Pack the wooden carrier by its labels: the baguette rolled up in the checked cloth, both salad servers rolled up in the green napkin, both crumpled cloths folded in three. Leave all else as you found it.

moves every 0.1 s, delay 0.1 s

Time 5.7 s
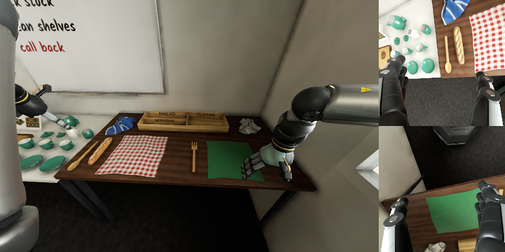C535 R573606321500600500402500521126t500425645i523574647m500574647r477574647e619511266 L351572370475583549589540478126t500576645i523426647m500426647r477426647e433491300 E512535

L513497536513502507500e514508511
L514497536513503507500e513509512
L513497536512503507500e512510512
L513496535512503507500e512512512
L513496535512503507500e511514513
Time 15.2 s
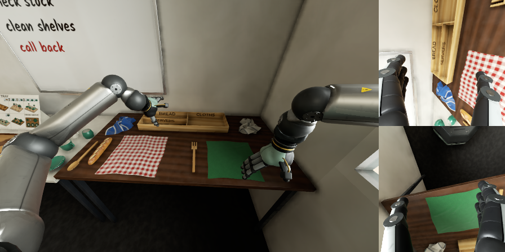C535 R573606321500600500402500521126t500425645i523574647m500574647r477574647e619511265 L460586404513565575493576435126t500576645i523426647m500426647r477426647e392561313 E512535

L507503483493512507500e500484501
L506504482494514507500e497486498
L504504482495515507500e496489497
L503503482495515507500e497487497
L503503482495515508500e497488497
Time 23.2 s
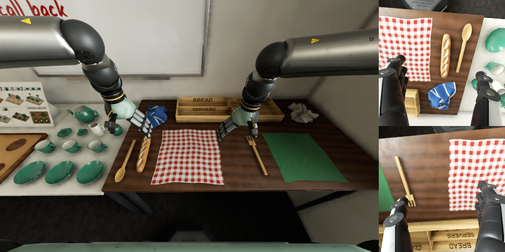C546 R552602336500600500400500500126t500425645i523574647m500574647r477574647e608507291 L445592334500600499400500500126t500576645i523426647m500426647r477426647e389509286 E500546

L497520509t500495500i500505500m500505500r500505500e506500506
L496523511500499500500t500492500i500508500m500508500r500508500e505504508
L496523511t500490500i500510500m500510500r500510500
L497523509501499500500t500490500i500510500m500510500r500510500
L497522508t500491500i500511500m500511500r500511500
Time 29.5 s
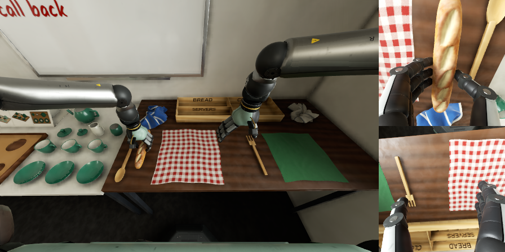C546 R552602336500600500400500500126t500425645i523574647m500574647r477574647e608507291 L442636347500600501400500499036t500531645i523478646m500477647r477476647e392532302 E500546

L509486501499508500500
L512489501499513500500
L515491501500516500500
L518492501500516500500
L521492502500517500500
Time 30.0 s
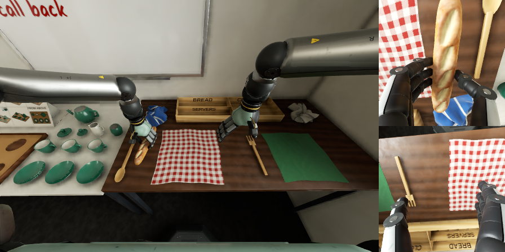C546 R552602336500600500400500500126t500425645i523574647m500574647r477574647e608507291 L448630348500600500402500519036t500531645i523478646m500477647r477476647e395528303 E500546

L523492502500517500500
L524493502501516500500
L525494503501516500500
L527495504500517500500e525493510
L527495503500516500500
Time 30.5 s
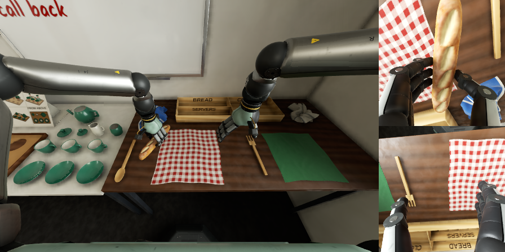C546 R552602336500600500400500500126t500425645i523574647m500574647r477574647e608507291 L461627350500600500413500549036t500531645i523478646m500477647r477476647e405525307 E500546

L527495503500516499500
L526496503500517499500
L524498503500516500500
L523499503501516500500
L522500503501516500500
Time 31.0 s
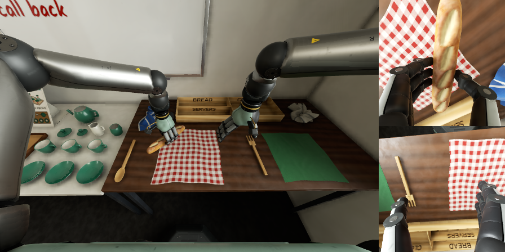C546 R552602336500600500400500500126t500425645i523574647m500574647r477574647e608507291 L475625352500600500432500573036t500531645i523478646m500477647r477476647e417523312 E500546

L521501503500515500500
L522502503500515500500
L522504503500515500500e526500505
L523505504500515500500
L523506504501516499500
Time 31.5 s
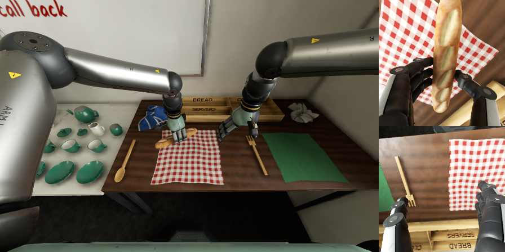C546 R552602336500600500400500500126t500425645i523574647m500574647r477574647e608507291 L487627354500600500455500590036t500531645i523478646m500477647r477476647e430523315 E500546

L521508503501516499500
L520509503501516500500
L518509503500515500500
L515509502500515500500
L510509501500515500500
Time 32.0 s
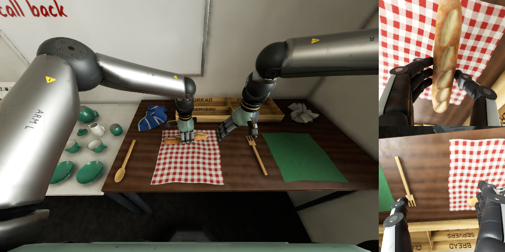C546 R552603336499600500400499500126t500425645i523574647m500574647r477574647e608507291 L498632356500600500483500599036t500531645i523478646m500477647r477476647e442525317 E500546

L507509500501514499500
L503509500501509499500
L500510499
L500511499
L501512499
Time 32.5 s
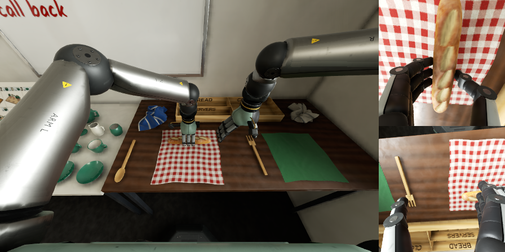C546 R552602336499600500400499500126t500425645i523574647m500574647r477574647e608507291 L501638357500600500500500600036t500531645i523478646m500477647r477476647e447528317 E500546

L501512499
L500512498
L499513499500500500500m500507498
L499512499
L499508499
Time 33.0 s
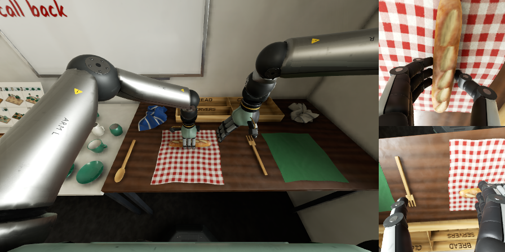C546 R552603336499600500400499500126t500425645i523574647m500574647r477574647e608507291 L502646357500600500500500600036t500531645i523478646m500477647r477476647e448534319 E500546

L499502499
hold
hold
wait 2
L498499499
L497499500
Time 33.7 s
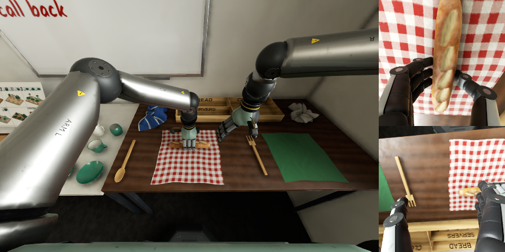C546 R552603336499600500400499500126t500425645i523574647m500574647r477574647e608507291 L502647357500600500500500600036t500531645i523478646m500477646r477476647e448534319 E500546

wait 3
Lt500495499i500503499m500503499r500504499
Lt500499500i500501500m500501500r500501500
Lt500501500i500499500m500499500r500499500
hold
Lt500501500i500498500m500499500r500499500
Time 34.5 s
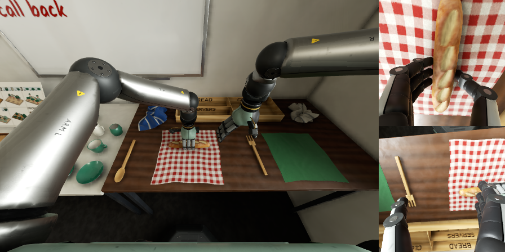C546 R552603336499600500400499500126t500425645i523574647m500574647r477574647e608507291 L501647357500600500500500600039t500533645i523477647m500476647r477475647e448534319 E500546

Lm500498500r500498500
Lt500505500i500495500m500495500r500495500
Lt500508500i500488500m500489500r500489500
Lt500511500i500485500m500486500r500487500
Lt500512500i500485500m500486500r500486500
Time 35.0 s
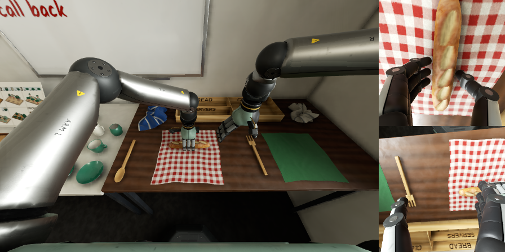C546 R552603336499600500400499500126t500425645i523574647m500574647r477574647e608507291 L501647357500600500500500600050t500537645i523470647m500469647r477468647e448534319 E500546

Lt500508500m500490500r500491500
Lt500504500
Lt500501500
Lt500499500
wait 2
R496503509t500503500i500497500m500497500r500497500 L498487499500499500500
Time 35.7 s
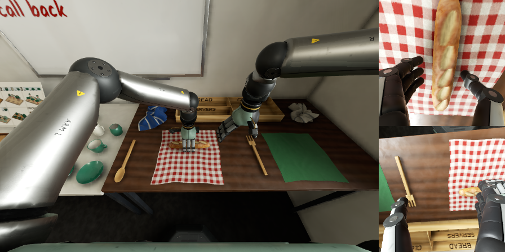C546 R552603336499600500400499500126t500425645i523574647m500574647r477574647e608507291 L501647357500600500500500600070t500545645i523458647m500457647r477458647e448534319 E500546

R493506520t500507500i500493500m500493500r500493500 L497476499e499484496
R491508523t500510500i500490500m500490500r500490500 L496473500500499500500
R491508522t500511500i500490500m500490500r500490500 L495476499500498500500
R492509521t500509500i500490500m500490500r500490500 L494479500
R492509521t500507500i500489500m500489500r500489500 L494485500500497500500t500499500i500502500m500502500r500502500
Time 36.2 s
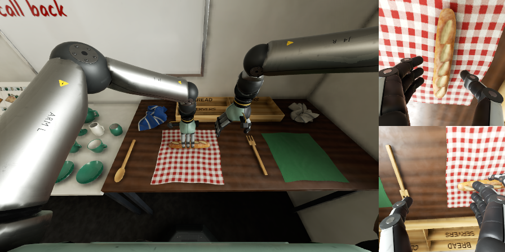C546 R549607348500600500400500500106t500437646i523561647m500561647r477561647e600510298 L500634357500600500497500600070t500545645i523458647m500457647r477458647e445526317 E500546

R492508520t500506500i500489500m500489500r500489500 L494491501500491500500t500495500i500505500m500505500r500505500
R493508519t500506499i500489499m500489499r500489499 L492495502499485500500t500492500i500509500m500509500r500508500
R493509519t500507499i500489499m500489499r500489499e482506513 L489497504499482500500t500489500i500511500m500511500r500511500
R493510518t500507499i500489500m500489500r500489500e482506512 L488497507500481500500t500492500i500501500m500501500r500501500
R493509518t500508499i500489500m500489500r500489500 L486497509500481500500t500496499i500502499m500502499r500502499
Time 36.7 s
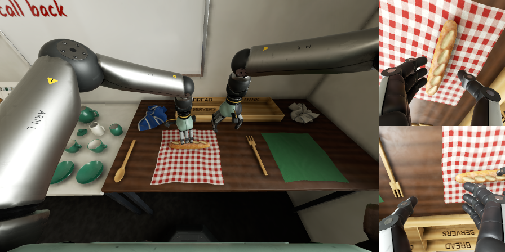C546 R546612358500600500400500500084t500445645i523546646m500546646r477546646e593513304 L496632359500600500475501597053t500537645i523466647m500466647r477466647e442526317 E500546

R493510517t500509499i500488500m500488500r500488500 L485498510500481500500t500499500i500502500m500502500r500502500
R494510516t500510500i500488500m500488500r500488500e486515513 L483498511500481500500t500497500i500505500m500505500r500505500
R494510515t500511500i500495500m500495500r500495500e488518513 L483498512500482500500t500496500m500505500r500505500
R494510515t500510500i500495500m500495500r500495500e487517512 L482498513500481500500i500501500m500501500r500501500
R495510514t500511500i500497500m500497500r500497500 L482498513500481500500t500492498i500503499m500503499r500503499
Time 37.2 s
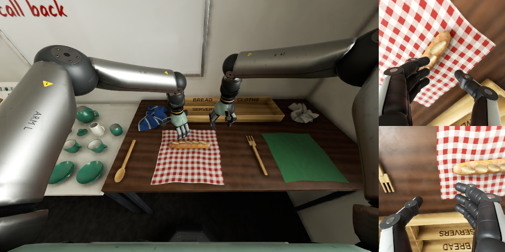C546 R543618367500600500400500500058t500457645i523532646m500532646r477532646e586519310 L488631366501600500443501582045t500533645i523470647m500470647r477470647e437528317 E500546

R495510513t500511500 L482498514501481501500t500499500i500501500m500501500r500501500
R494510512t500504500i500498500m500498500r500498500 L483498514501482501500t500496500i500502500m500503500r500503500
R495511511t500512498i500492499m500492499r500492499 L484498513500482500500t500502501i500500501m500500501r500500501
R495511510t500501500i500499500m500499500r500499500 L485498513500481500500
R496510510t500502500i500499500m500499500r500499500 L486499512500482500500
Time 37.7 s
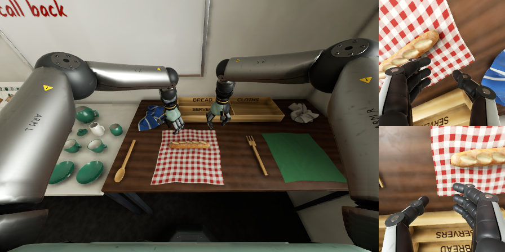C546 R540624375500600500400500500041t500469644i523527646m500527646r477527646e579525314 L479630374500600500418500557040t500529645i523471647m500471647r477471647e434532318 E500546

R496511509t500500501i500503501m500503501r500503501 L487499511500481500500t500501500
R496511508i500502500m500502500r500502500e488518507 L489499509500481500500
R496511507e488519507 L491499507500482500500
R496512506 L492501506500487500500
R496511506 L493503506501491500500
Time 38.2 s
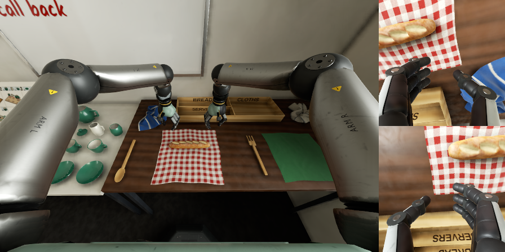C546 R538631380500600500400500500041t500470645i523529646m500529646r477529646e572533317 L472630380501600500403501525042t500531645i523471647m500471647r477471647e434536319 E500546

R497512505 L494506505501493501500
R497512505 L495509504500493500500
R497513505 L495513504500493500500
R497513505 L495515504500493500500
R497513504 L496516504500494500500
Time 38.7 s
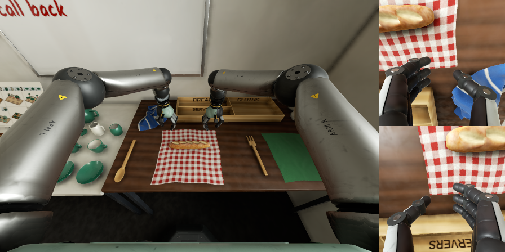C546 R536638383500600500400500500041t500470645i523529646m500529646r477529646e568538319 L470636383500600500401500512042t500531645i523471647m500471647r477471647e435540319 E500546

R498513502e490518503 L497517503500494500500
R498513502e490520503 L498518502501493500500
R498513501 L498517501501493501500
R499508500 L498510500
L499503499500499500500
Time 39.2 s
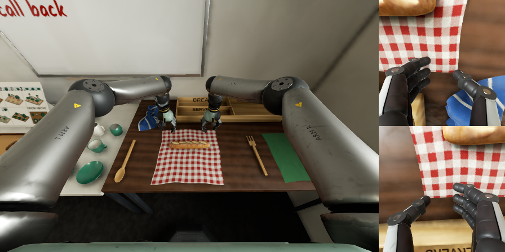C546 R535645385500600500400500500041t500470645i523529646m500529646r477529646e564546320 L468645385500600500400500500042t500531645i523471647m500471647r477471647e438547320 E500546

hold
hold
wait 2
R500499498
R499499498 L501499498
hold
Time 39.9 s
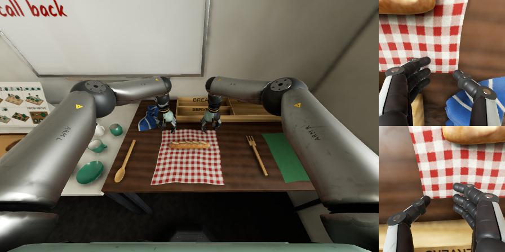C546 R535645385500600500400500500041t500470645i523529646m500529646r477529646e564546320 L468646385500600500400500500042t500531645i523471647m500471647r477471647e438548320 E500546

hold
hold
R501502496 L502502496
R502505495 L503505495
R502506496 L503506496
R502505497 L503504497
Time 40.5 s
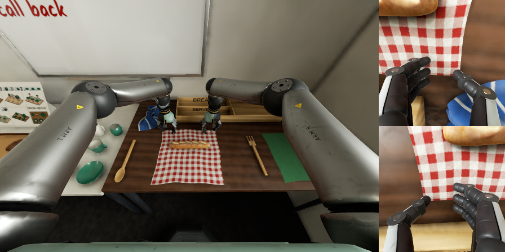C546 R535647385500600500400500500041t500470645i523529646m500529646r477529646e564547320 L469647385500600500400500500042t500531645i523471647m500471647r477471647e438549321 E500546

R501503497 L501503497
R500502498 L500503498
R500502498
L500501498
hold
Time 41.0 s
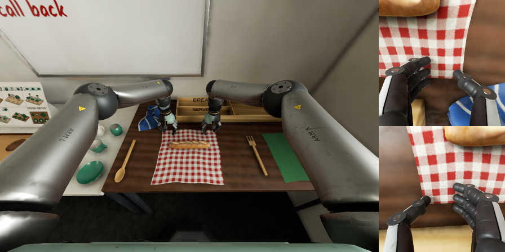C546 R536649384500600500400500500041t500470645i523529646m500529646r477529646e565548320 L470649384500600500400500500042t500531645i523471647m500471647r477471647e439550321 E500546

R500500499
Li500500499m500500499r500501499
hold
L499501498
R500500498500500501500 L499501498500500499500
R500501498500500503500t500502500i500499500m500499500r500499500 L499501498500500497500t500498500i500501500m500501500r500501500
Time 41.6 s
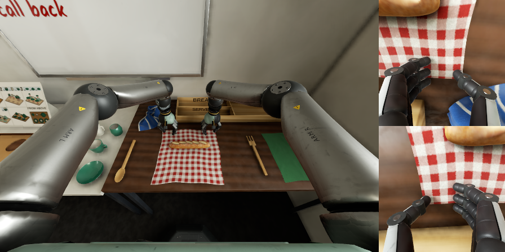C546 R535649385500600500400500500041t500470645i523529646m500529646r477529646e565549320 L470649384500600500400500500041t500530645i523471646m500471646r477472646e439550321 E500546

Rt500503499
Rt500510497i500496499m500496499r500496499 Lt500491498i500503500m500503500r500504500
Rt500501500i500499500m500499500r500499500 Lt500485496i500507499m500507499r500507499
Rt500502500i500499500m500499500r500499500 Lt500483495i500508499m500508499r500508498
Rt500506500i500496500m500496500r500496500 Lt500503502i500500501m500500501r500499501
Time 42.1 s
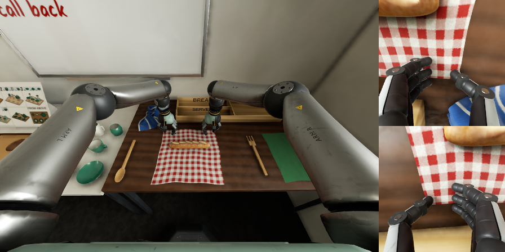C546 R535650385498600500400498500034t500475643i523527646m500527646r477527646e566549320 L470649384502600500400502500029t500522643i523475646m500475646r477476646e437550321 E500546

Rt500510498i500494499m500494499r500494499 Lt500509503r500496501
Rt500513497i500492499m500492499r500492499 Lt500508503i500498501m500498501r500498501
Rt500496502i500500501m500500501r500500501 Lt500506502i500500501m500500501
Rt500495502i500500501m500500501r500500501 Lt500501501i500503500m500503500r500504500
Rt500498502i500500501m500500501r500500501 Lt500497500r500502500
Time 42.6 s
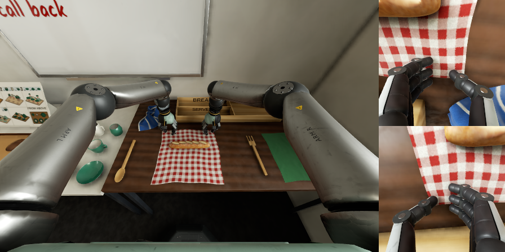C546 R535650384497600500400497500022t500482643i523522646m500521646r477522646e566549320 L470649384503600500400503500030t500523644i523475647m500475647r477476646e437550321 E500546

Rt500504499i500497499m500497499r500497499 Lt500490497i500506498m500506498r500505498
Rt500505499 Lt500486496i500508498m500508498r500507498
Rt500509498i500495499m500495499r500495499 Lt500486495i500508498m500508498r500507498
Rt500511497i500494499m500494499r500494499 Lt500490497i500507499m500506499r500506499
Rt500508498i500495499m500495499r500495499 Lt500493498i500506499m500505499r500505499
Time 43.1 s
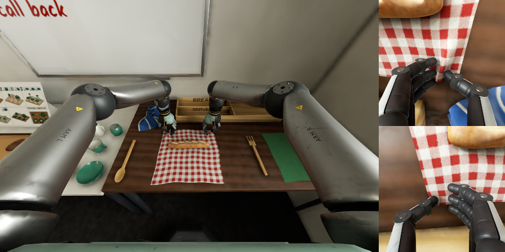C546 R535650384498600500400498500015t500486642i523518645m500518645r477518645e566549320 L470650384503600500400503500009t500510640i523483645m500483645r477483644e437551321 E500546

Rt500495503i500501501m500501501r500501501 Lt500495499i500505499m500505499r500505499
Rt500494503 Lr500504500
Rt500499501i500500501m500500501r500500501 Lt500499501i500502500m500504500r500502501
Rt500507497i500495499m500496499r500495499 Lt500496499i500503500m500506499r500502500
Rt500512495i500493498m500493498r500493498 Lt500495499i500503500r500503500
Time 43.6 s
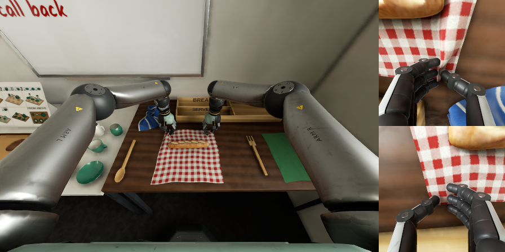C546 R535650384497600500400497500012t500487643i523517646m500517646r477517646e566549320 L470650384503600500400503500004t500507640i523488644m500485645r477489644e437551321 E500546

Ri500493498m500493498r500493498 Lt500494498i500504499m500507498
Rt500508498 Lt500495498r500503499
Rt500505499i500496499m500496499r500496499 Lt500495499i500503500m500506499r500503500
Rt500504499m500496499 Li500503500
Rt500504499i500497500m500495499r500497500 Lt500495498r500502500
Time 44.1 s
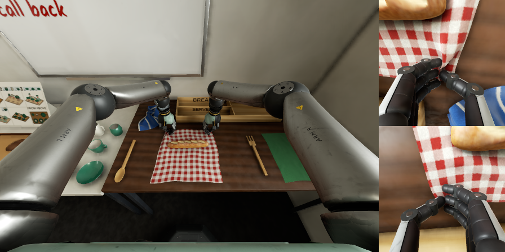C546 R535650384497600500400497500000t500498640i523509644m500512645r477509644e566549320 L470649384503600500400503500000t500504640i523492644m500488645r477492644e437551321 E500546

Rt500504499m500494499 Lt500494497i500503499m500508498r500502499
Ri500498500r500498500 Lt500493497i500503499r500502499
Rt500505498i500498499m500493498r500498499
Rt500506498i500498500r500498500
Ri500498500r500498500 Lr500501500
Rm500492498 Li500502500m500509498
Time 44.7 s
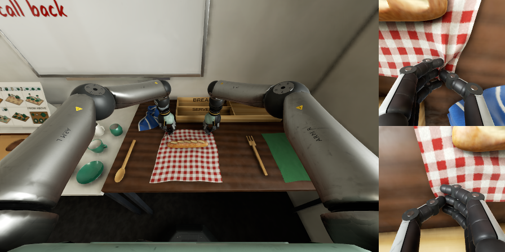C546 R535650384497600500400497500000t500499641i523505644m500512646r477505644e566549320 L470649384503600500400503500000t500504641i523494644m500488646r477495643e437551321 E500546

Ri500498500r500498500
R500498498t500506497m500491497 L500498498
R500494497i500498500r500498500 L501495497i500502499m500509497r500501500
R500490496500500499500t500507497m500490497 L501491496t500492496
R500488495 L500489495500500501500i500502499
R499488495 L500489495r500501500e503492500
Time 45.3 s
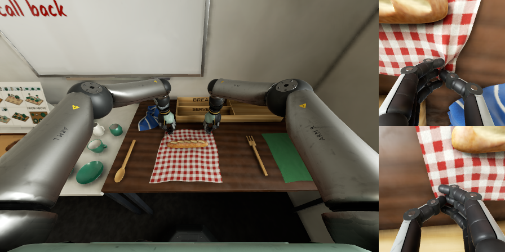C546 R535647383498600500400498500000t500500641i523503644m500512647r477503644e567547320 L470647383503600500400503500000t500504641i523495644m500488646r477496643e436549320 E500546

R499489496500500499500t500507496i500499499m500489496r500498499 L501489496500500501500
R499490496i500498499 L501489496
R499489496 L501489496500500501500
R499489496i500499500 L500490496
R499489495500500499500 L501489496
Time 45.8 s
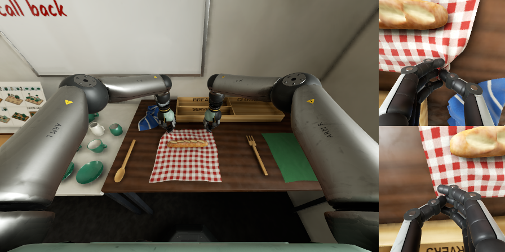C546 R535641382499600500400499500000t500500641i523501643m500512647r477501643e568543320 L470641382501600500400501500000t500504641i523496644m500488647r477497643e435544320 E500546

R500491496t500505498i500501501m500490497r500501501 L501491496
Rt500498501i500504502m500494498r500504502
Rt500495503i500506503m500496499r500506503 L499499498500500501500m500510497
Rt500495502
Rt500497501
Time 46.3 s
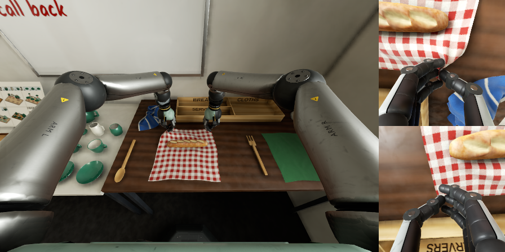C546 R535639382500600500400500500000t500497643i523506646m500511647r477506646e569541319 L471639381500600500400500500000t500504641i523496644m500488647r477497643e434542320 E500546

hold
Rt500501500
R499499499m500497499
R497500500t500493501i500507500m500504499r500507500
R495501501t500480502i500518501m500512500r500517501
R494502501t500476502i500518501m500514500r500518501
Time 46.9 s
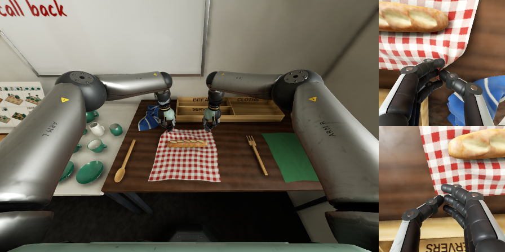C546 R533639382500600500400500500005t500491644i523512646m500513646r477512646e567542320 L471639381500600500400500500000t500504641i523496644m500488647r477497643e434542320 E500546

R493502501500500501500t500477501i500518500m500517500r500518500
R494502501
R495502500
R496503500r500503500
R496504500
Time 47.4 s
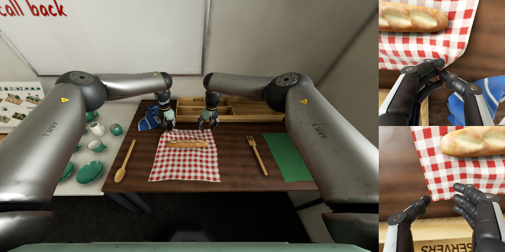C546 R530641383499600500400499500044t500468645i523530646m500530646r477530646e564544320 L471639381500600500400500500000t500504641i523496644m500488647r477497643e434542320 E500546

R497504500500500501500
R497503500
R498503499
R498504499
R498504499501500501500
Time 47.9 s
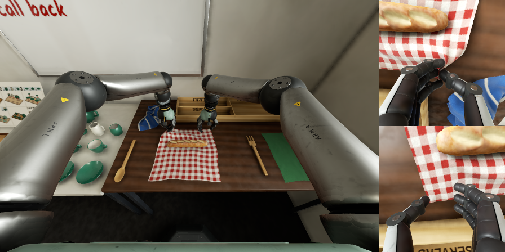C546 R529643384498600500400498500045t500468645i523530646m500530646r477530646e562545320 L471639381500600500400500500000t500504641i523496644m500488647r477497643e434542320 E500546

R499504498
R501505498
R501506498
R500506499
R500506499
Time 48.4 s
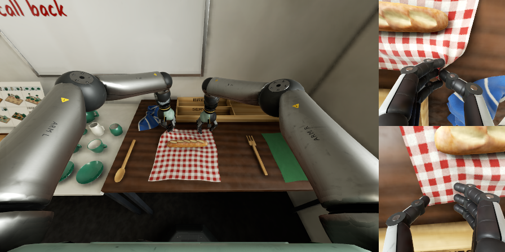C546 R528646384497600500400497500045t500468645i523530646m500530646r477530646e562547320 L471639381500600500400500500000t500504641i523496644m500488647r477497643e434542320 E500546

R500505498
R500505498
R500504498
hold
R500502498
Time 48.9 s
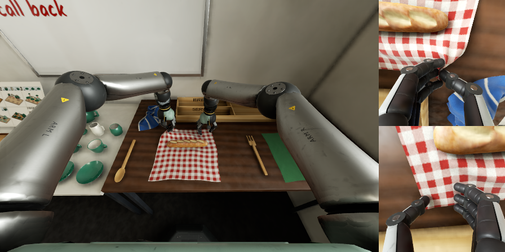C546 R528649384498600500400498500045t500468645i523530646m500530646r477530646e561549321 L471639381500600500400500500000t500504641i523496644m500488647r477497643e434542320 E500546

R500503498
hold
hold
Rt500502500i500498500m500498500r500498500
R498502498t500503500i500499500m500499500r500499500
R497502498t500508499i500496500m500496500r500496500
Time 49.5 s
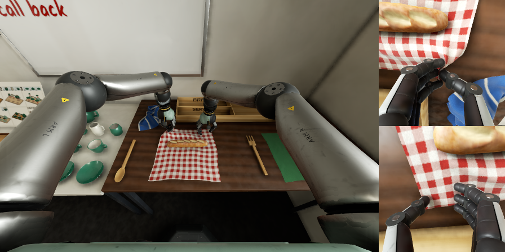C546 R528649385498600501400498500044t500468645i523530646m500530646r477530646e561550321 L471639382500600500400500500000t500504641i523496644m500488647r477497643e435542320 E500546

R497502498t500503500i500498500m500498500r500498500
R497502498t500504500i500495500m500495500r500495500
R496502498t500504501i500495500m500495500r500495500 Li500502500
R496502498
R497502498i500496500m500495500r500495500 Lt500492496
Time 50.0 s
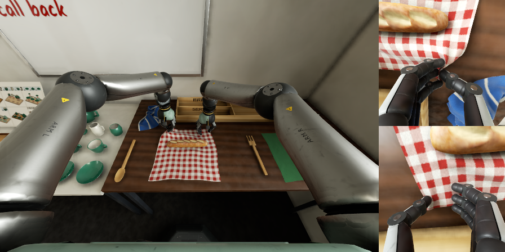C546 R527649385498600501400498500036t500472644i523525646m500525646r477525646e560550321 L471639382500600500400500500000t500504641i523496644m500488647r477497643e435542320 E500546

R497502498t500505500i500496500m500495500r500496500 Lr500501500
R497502498t500505500i500496500r500496500
R496502498t500505500i500496500m500495500r500496500
R496502497t500505500i500496500m500495500r500496500 Lt500491496
R497502497t500504500i500496500r500496500
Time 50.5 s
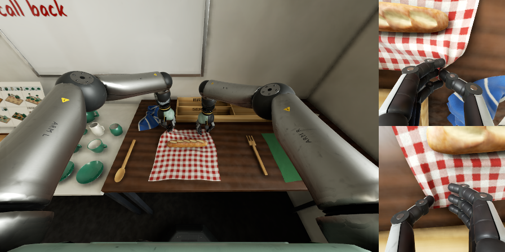C546 R526649385498600501400498500024t500477645i523520646m500519646r477519646e558550321 L471639382500600500400500500000t500504642i523497644m500488647r477497643e435542320 E500546

R497502498t500506500i500496500m500495500r500496500 Lm500511496
R497502498t500504500i500496500m500495500r500496500 Li500502499r500501500
R497502498t500504500i500496500r500496500
R497502498t500504500i500496500m500495500r500495500
R497502498t500503501i500496500m500495500r500495500
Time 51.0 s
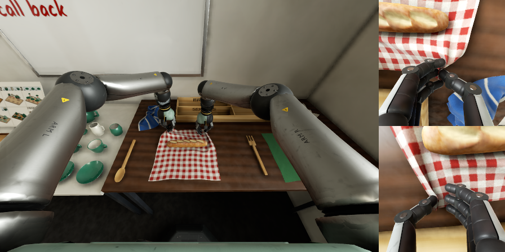C546 R524649385498600501400498500011t500483644i523514646m500512647r477514646e557550321 L471639382500600500400500500000t500503642i523497644m500487647r477498643e435542320 E500546

Rt500503501i500495500m500495500r500495500 Lm500512496
Rt500503501i500495500m500495500r500495500
Rt500504501i500495500m500495500r500495500
Rt500504500i500495500m500495500r500495500
Rt500504500i500495500m500495500r500495500
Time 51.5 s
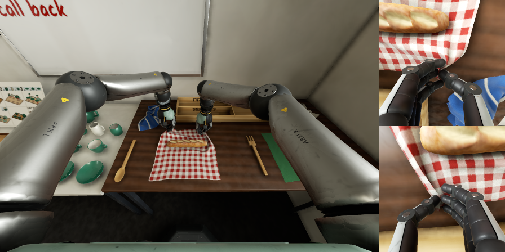C546 R524649385498600501400498500000t500488645i523508647m500506647r477507647e557551321 L471639382500600500400500500000t500503642i523497644m500488647r477498643e435542320 E500546

Rt500499500i500495500r500495500 Lt500491495
Ri500495500m500495499r500496500
Rt500506498i500498499m500495498r500498499
R500500497t500513495i500496497m500493496r500496497
R501498497t500518492i500494496m500490495r500494496
